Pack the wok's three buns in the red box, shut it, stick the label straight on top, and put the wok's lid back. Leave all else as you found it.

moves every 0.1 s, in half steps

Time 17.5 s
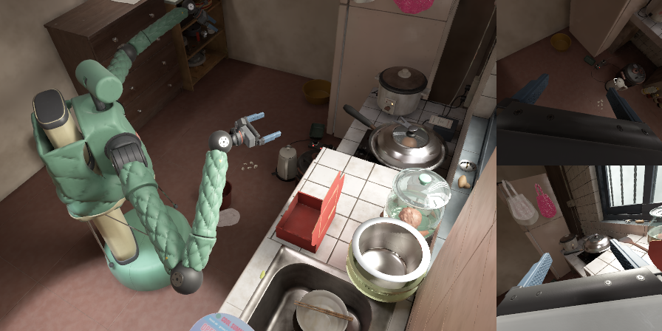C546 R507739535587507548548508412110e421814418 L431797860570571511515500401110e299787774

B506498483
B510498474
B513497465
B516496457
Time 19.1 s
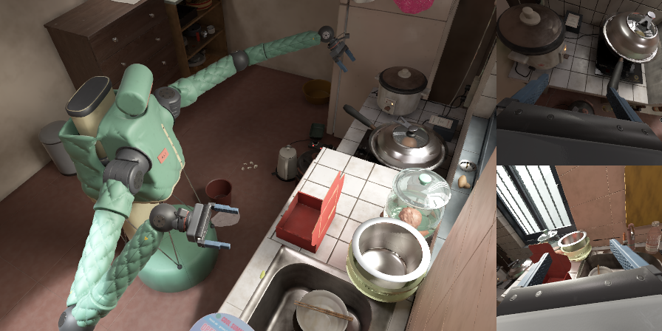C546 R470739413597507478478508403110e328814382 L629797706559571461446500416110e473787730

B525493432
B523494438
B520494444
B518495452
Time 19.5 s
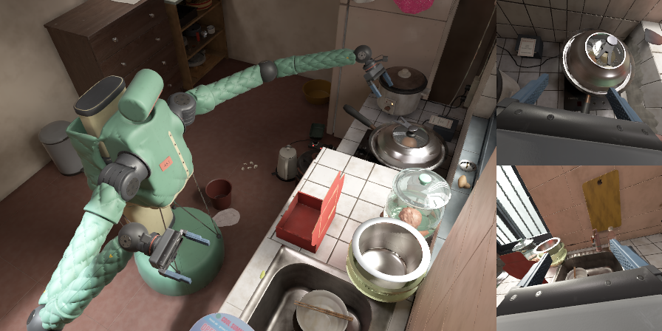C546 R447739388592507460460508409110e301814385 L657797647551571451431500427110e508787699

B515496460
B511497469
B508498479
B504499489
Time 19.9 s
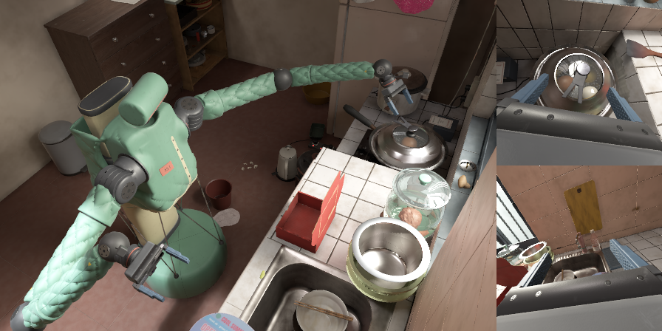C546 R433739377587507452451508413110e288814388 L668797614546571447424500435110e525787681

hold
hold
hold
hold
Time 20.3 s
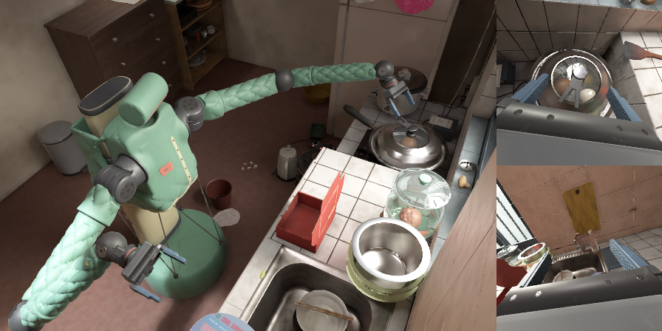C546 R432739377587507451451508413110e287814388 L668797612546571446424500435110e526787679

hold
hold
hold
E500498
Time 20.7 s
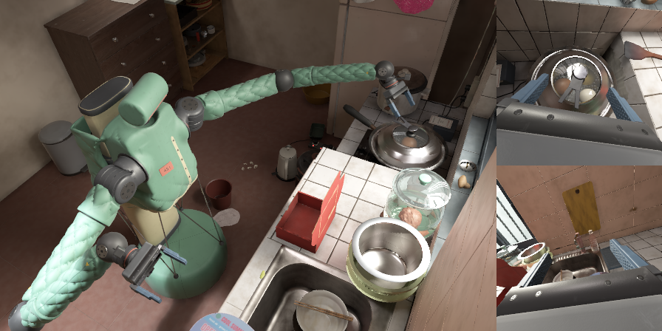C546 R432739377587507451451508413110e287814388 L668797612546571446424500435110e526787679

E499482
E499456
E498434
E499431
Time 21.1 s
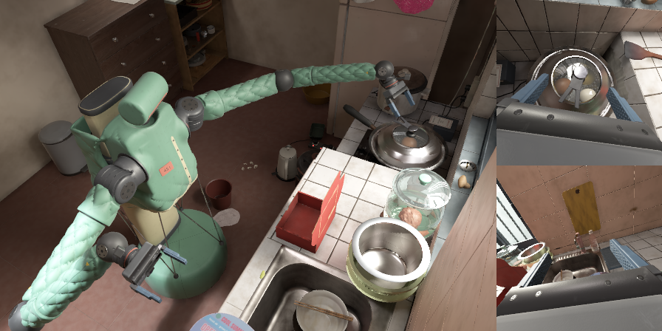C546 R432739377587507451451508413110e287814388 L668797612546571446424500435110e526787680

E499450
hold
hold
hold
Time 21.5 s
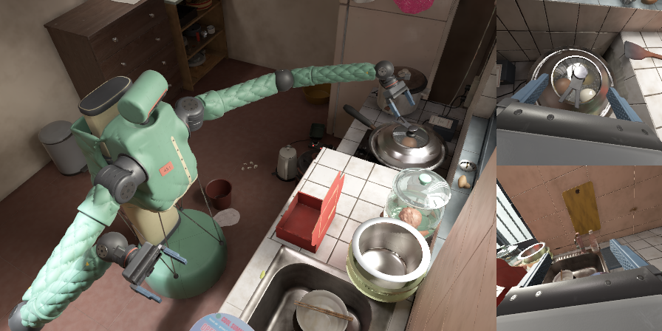C546 R432739377587507451451508413110e287814388 L668797612546571446424500435110e526787680

hold
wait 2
L502506493500500500470
L508518485
L518538471500502500500
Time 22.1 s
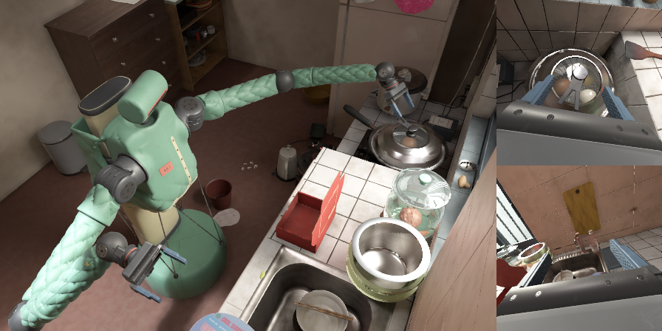C546 R432739377587507451451508413110e287814388 L669799611546571446424500435081e526788678

L524552463
L528560455
L527556460
L524548463501502497500
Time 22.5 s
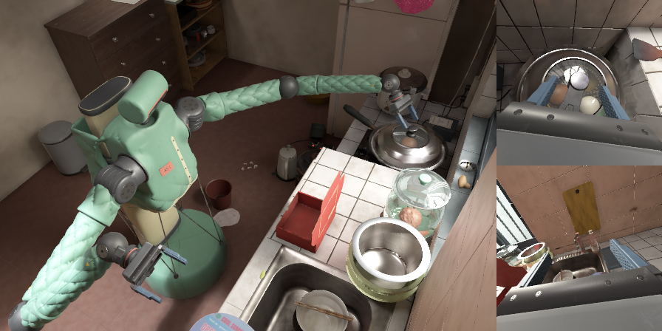C546 R432739377587507451451508413110e287814388 L675812602545571446423499436080e531792669

L520538471
L514526479
L510518484
L505508490
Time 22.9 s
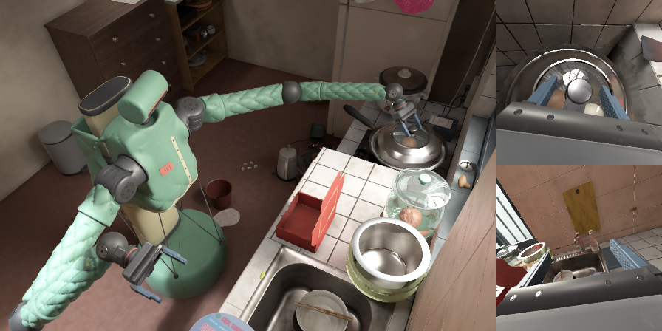C546 R432739377587507451451508413110e287814388 L679820597545571445423500436080e534795663

hold
hold
L498494501500500500460
L497496499500500500460
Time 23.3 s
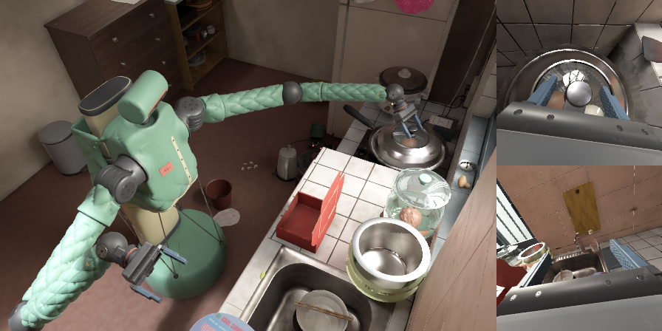C546 R432739377587507451451508413110e287814388 L680820597545571446423500436080e534795662

L497496499500500500460
L498496501500500500460
L497496499500500500460
L496496499500500500490
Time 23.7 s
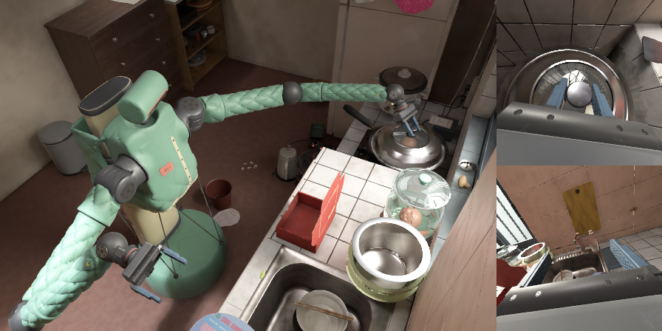C546 R432739377587507451451508413110e287814388 L680820597545571446423500436043e534795662

L496496499500500500490
L496496499500500500490
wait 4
L496480501
L496462499
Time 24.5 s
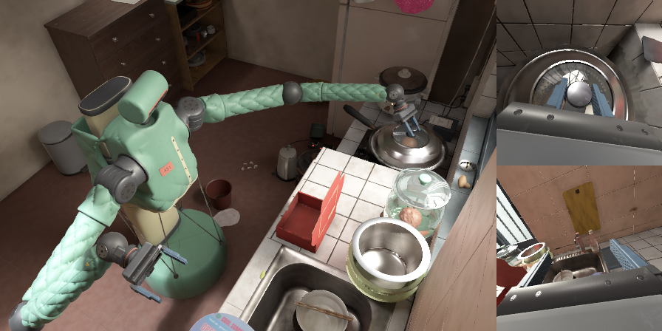C546 R432739377587507451451508413110e287814388 L680820597545571446423500436043e534795662

L496430499
L491406497
L475398487
L456410474
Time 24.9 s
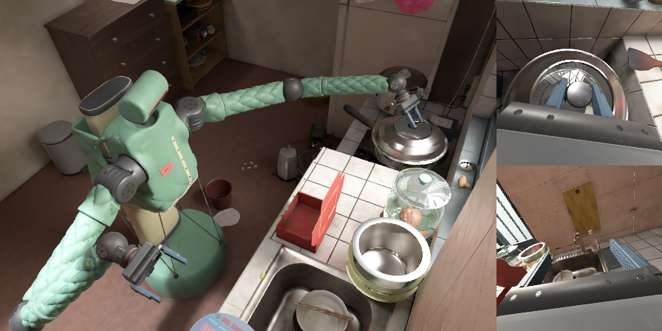C546 R432739377587507451451508413110e287814388 L678803595545571446423500436043e535789663

L439436461
L425458448
L415478443
L412488440
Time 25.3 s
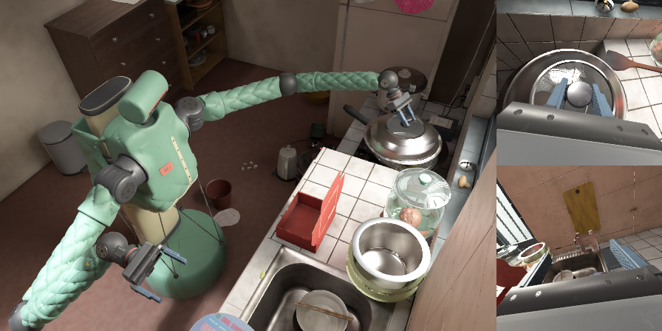C546 R432739377587507451451508413110e287814388 L663794585545571446423500436043e530787672

L412494440
L410496441
L412494442
L412494440e490496516
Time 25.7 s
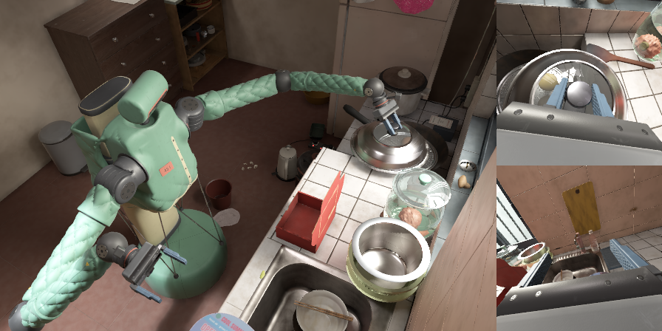C546 R432739377587507451451508413110e287814388 L644794573546571446423500436043e525788680

L411494438
L412494442
L410496441
L410494441
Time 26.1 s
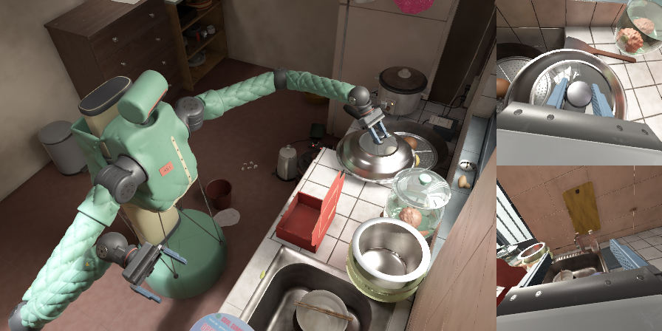C546 R432739377587507451451508413110e287814388 L626794560545571446423500436043e523787684

L412494442
L412494440
L412494442
L413494444e510498486
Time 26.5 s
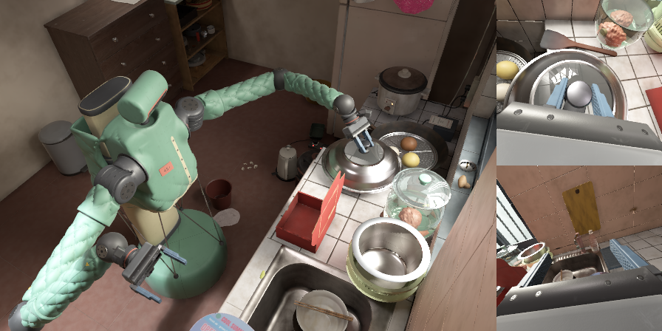C546 R432739377587507451451508413110e287814388 L607794547545571446423500436043e523788683

L417496445
L423496449
L442504464
L464512478
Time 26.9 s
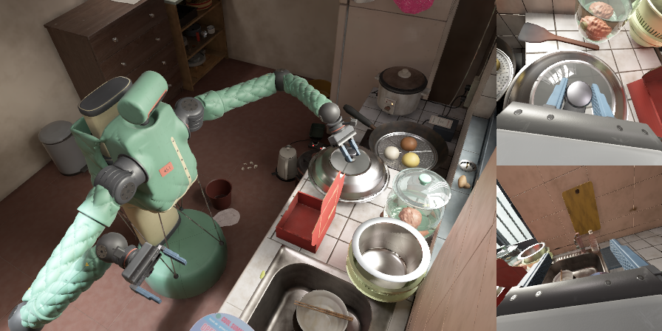C546 R432739376587507451451508413110e287814388 L592795536545571446423500436043e525788681

L482524491
L494528500
L499526504
L499520503500500500537
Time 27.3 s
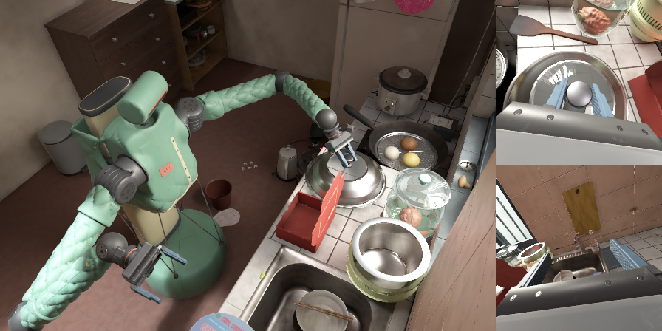C546 R432739377587507451451508413110e287814388 L590802535545571446423500436043e524790681

L498510501
hold
L499500503
hold
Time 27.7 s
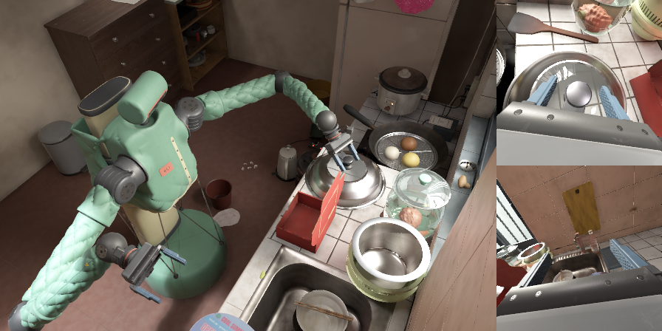C546 R432739377587507451451508413110e287814388 L589803535545571446423500436080e524790681

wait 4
L501498502
hold
hold
L499498503
hold
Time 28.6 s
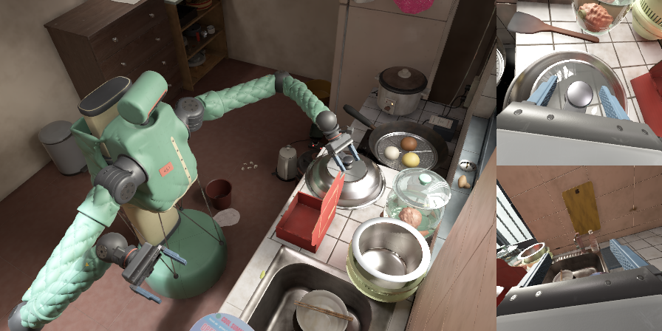C546 R432739377587507451451508413110e287814388 L590804535545571446423500436080e524791681

hold
L494482508
L488464516
L486444530500498500500
L492436540500496500526
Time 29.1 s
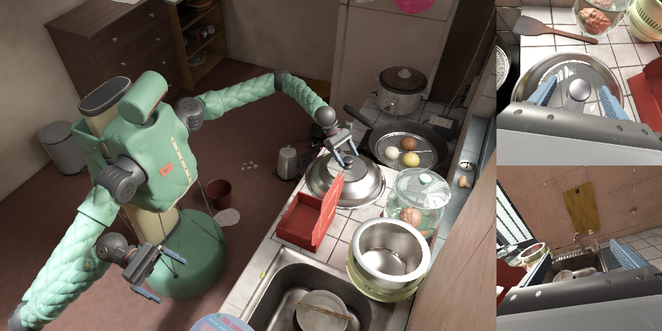C546 R432739377587507451451508413110e287814388 L588797538545571446423500436080e523788684

L517446553500490500500e488476521
L545464563501482502500
L568484568501476502500
L581496571501474502500
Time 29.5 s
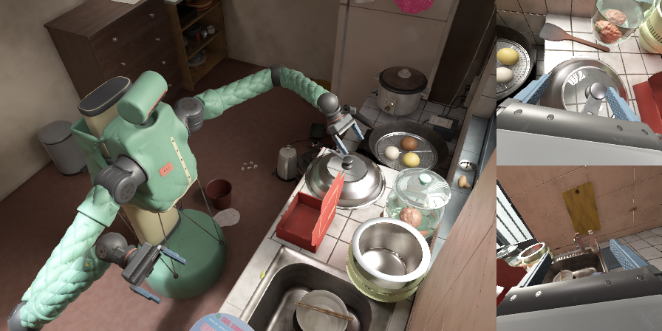C546 R432739377587507451451508413110e287814388 L596789551551571452431500427106e520784688

L586500573503474501500
L585502574503472501500
L583508574501472502500
L579518576501474502500e501500497
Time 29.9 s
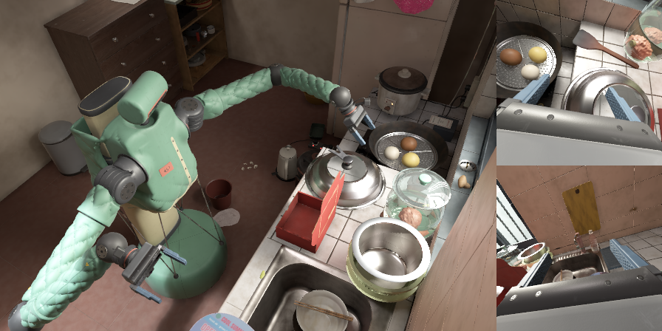C546 R432739377587507451451508413110e287814388 L613790564557573462445500416106e519785689

L574532573502476499500e497502503
L569544572502478499500e497506503
L560560571501480502500
L553568567501482502500
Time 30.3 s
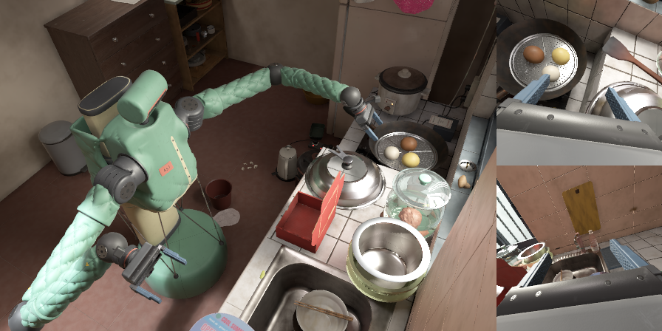C546 R432739377587507451451508413110e287814388 L631801582562574474462499408106e517785691

L542576558502486499500
L534582552502490499500
L529584550500490500500
L522578543500492500500
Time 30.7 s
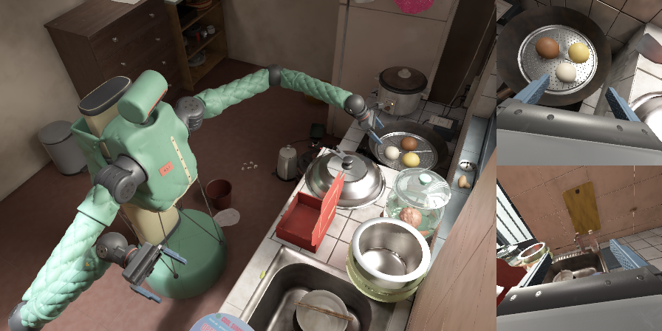C546 R432739377587507451451508413110e287814388 L639819594564574480470500404106e515789694

L515560533502494499500
L509540522
L503514510
L499502504500498500500
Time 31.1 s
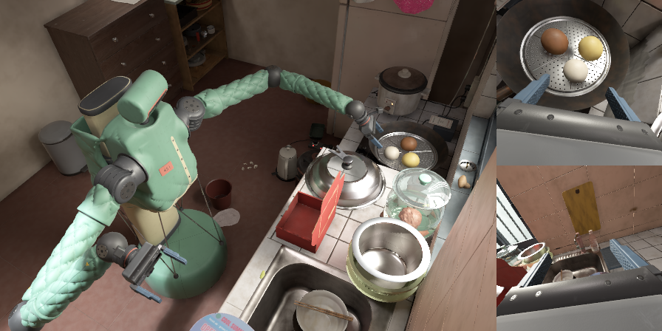C546 R432739377587507451451508413110e287814388 L642829599564574482473500404106e514791695

L498496501
hold
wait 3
L497494499
hold
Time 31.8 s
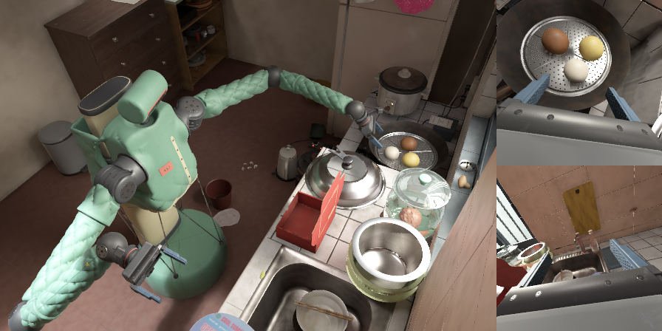C546 R432739377587507451451508413110e287814388 L642829599564574483474500404106e514791695

L497496499
hold
hold
L508508499500500500490
L520520498
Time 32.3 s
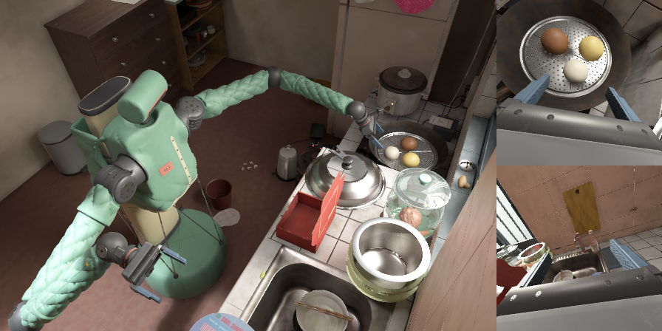C546 R432739377587507451451508413110e287814388 L643830599564575483474500404098e514791694

L536540495e522516470
L546554494
L546556494
L542554493
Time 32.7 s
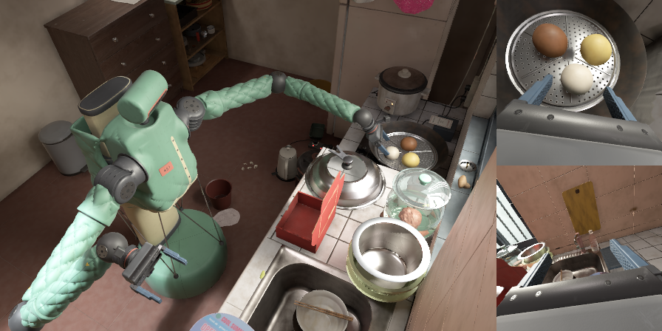C546 R432739377587507451451508413110e287814388 L653842597564575483474500404096e519795687

L536544493499500498500
L527538493
L520532496
L515526495
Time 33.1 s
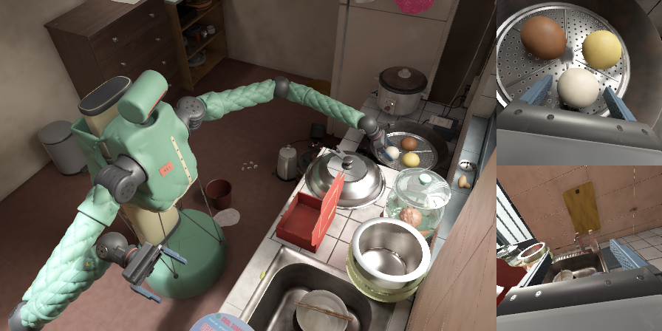C546 R432739377587507451451508413110e287814388 L659851596564574482474500404096e522800682

L508512498
hold
hold
L497496499500500500469
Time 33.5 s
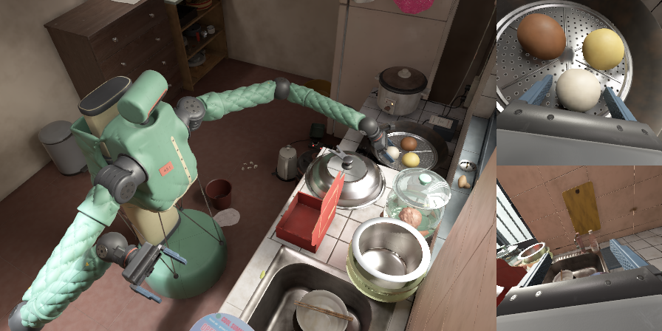C546 R432739377587507451451508413110e287814388 L660852596565574482474500404096e523801680

hold
hold
hold
L498494501500500500497
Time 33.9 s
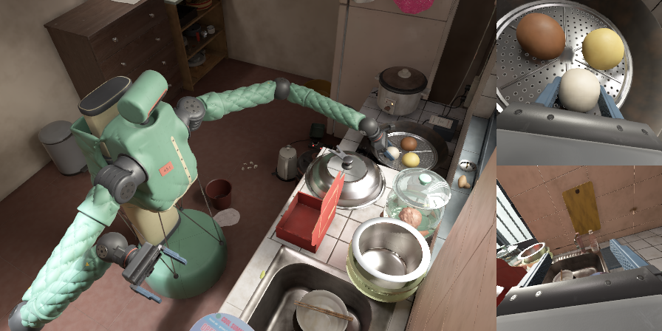C546 R432739377587507451451508413110e287814388 L660853595564574482474500404065e523801680

hold
L498494501
L498482501
L498462501
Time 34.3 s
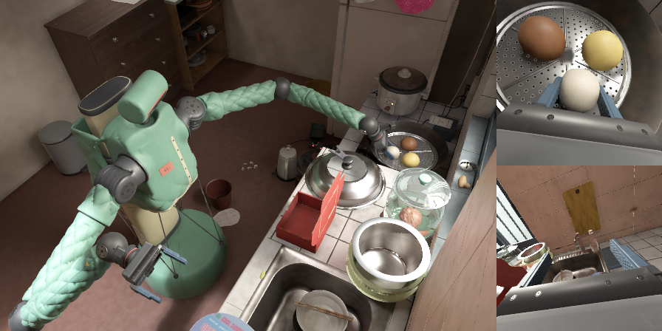C546 R432739377587507451451508413110e287814388 L660851596564575482474500404063e523800680

L497434499
L497416497500502500503
L493402492e509472495
L489398485500502500500
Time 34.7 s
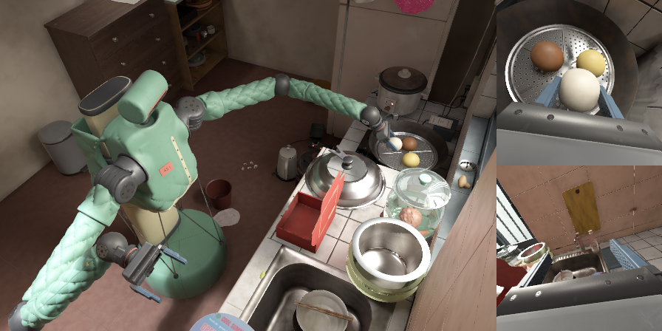C546 R432739377587507451451508413110e287814388 L659832594564574482473500404066e523795681

L484400478500504500497
L484412476500506500500
L485432480
L489456485501504502500
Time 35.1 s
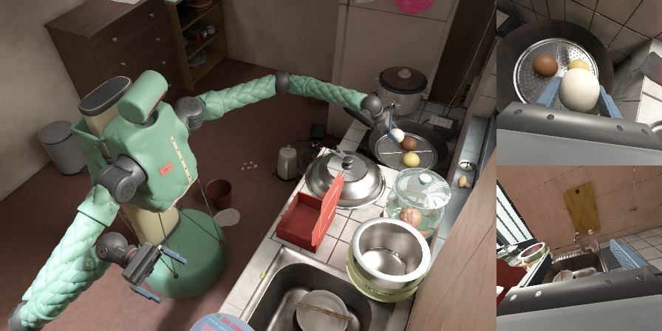C546 R432739377587507451451508413110e287814388 L656816590563575480469500405063e524791681

L496478493
hold
L498496501
hold
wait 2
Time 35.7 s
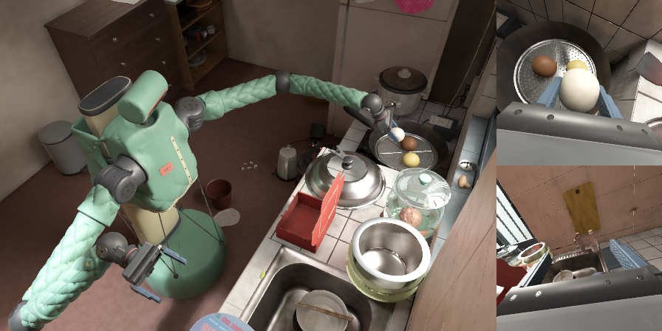C546 R432739377587507451451508413110e287814388 L656815589563575479469500405063e525790680

L485490492
L469482483
L448472470500504500500
L430462457
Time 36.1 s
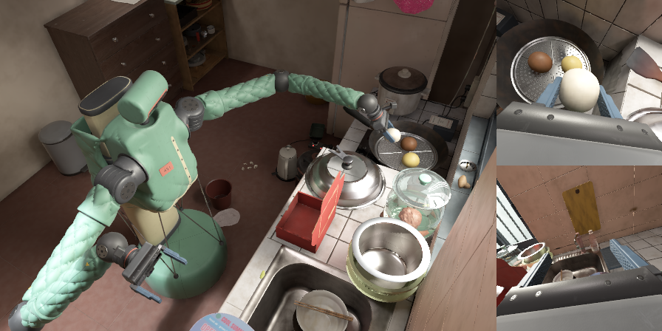C546 R432739377587507451451508413110e287814388 L648811584562575478467500406063e524790682

L419456450500504500500
L413456446500506500500e501486502
L414456448501506502500e502486499
L414454448501506502500e503490497
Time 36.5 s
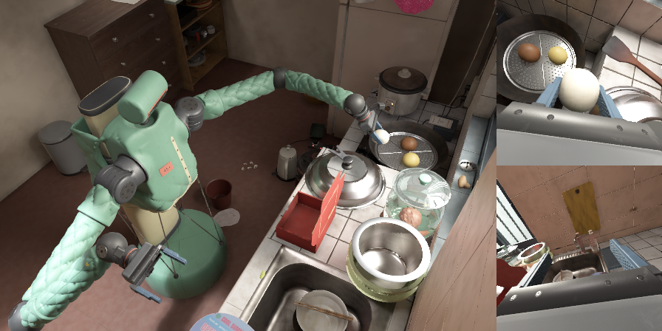C546 R432739377587507451451508413110e287814388 L630802572561575477464500407063e522787685

L414456448501506502500e504492494
L416458447501506502500
L415456443501506502500
L416460441501506502500
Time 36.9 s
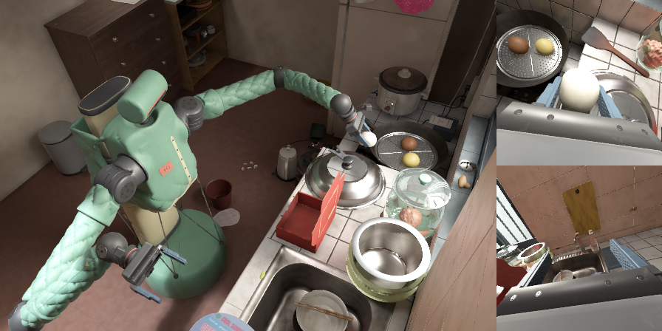C546 R432739377587507451451508413110e287814388 L612793560560576474460501408063e523785684

L418464440501506502500
L419468436500506500500
L419472431500508500500e526496458
L423478430499508503500e528494455
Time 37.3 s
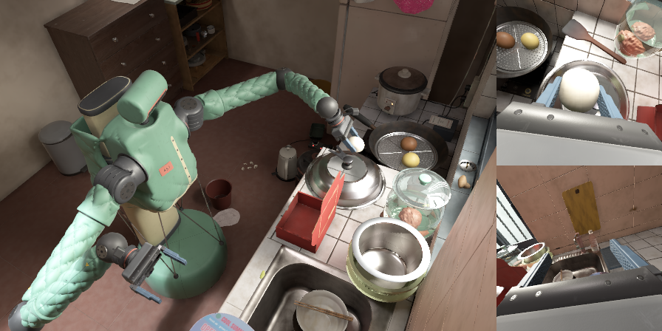C546 R432739377587507451451508413110e287814388 L594787546558576472455501411063e527784678

L421482424499508503500e531496446
L425484423501506502500
L428490420501506502500
L430496419501508502500
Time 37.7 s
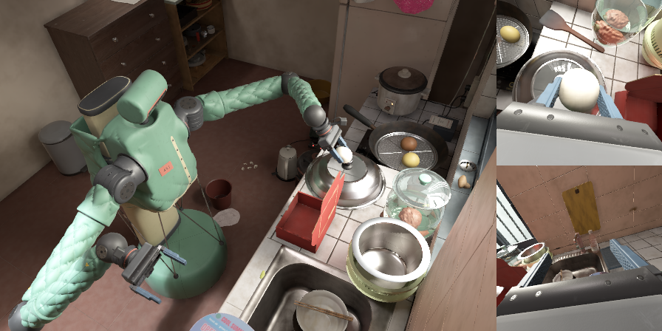C546 R432739376587507451451508413110e287814388 L580785531556577470452501412063e534783666

L433500416501508502500
L437502415500508500500e533502418
L438508413500508500500
L441510414501508502500
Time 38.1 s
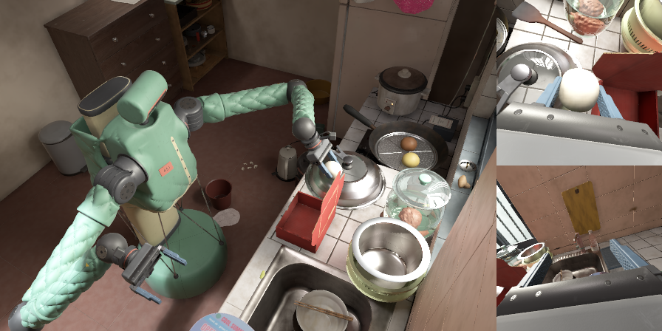C546 R432740376587507451451509413110e287814388 L567786512554577467447501415063e540784650

L440514410501508502500
L445514413498506501500
L445514413498506501500e519508408
L442514411501508502500e516504407
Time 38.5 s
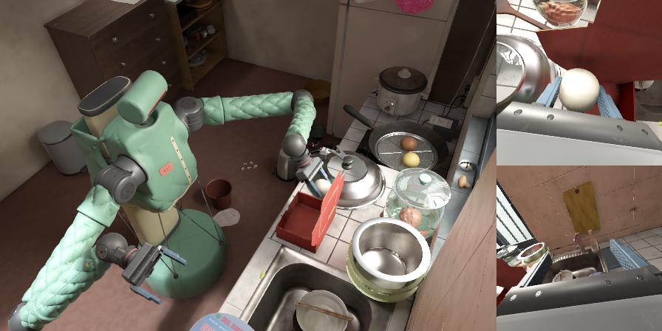C546 R432739376587507451451508413110e287814388 L553790490551578464442500419063e545786630

L445512415501508502500
L450512422501508502500
L463508443
L474502464
